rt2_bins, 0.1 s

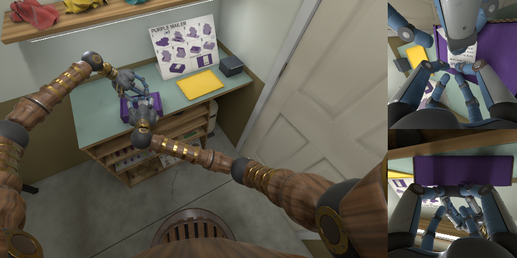R 709 173 968, 92 9 -38, 20 73 65, 59, tips 0 -39 179, 39 0 179, 0 40 179, -39 0 179. L 808 178 951, 6 -57 -82, -76 50 -40, 24, tips 0 22 178, 22 0 179, 0 -22 179, -22 0 179. Base. Head -7 57. Camera 104 -6 1645, 53 -7 -84, -13 -99 0

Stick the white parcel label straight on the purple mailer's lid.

0 128 128 127 128 128 128 190 128 129 128 127 128 128 128 127 128 129 128 128 128 128 128 128 128 128 216 128 128 128 128 128 128 128 128 128 128 128 128 128 128 128 128 128
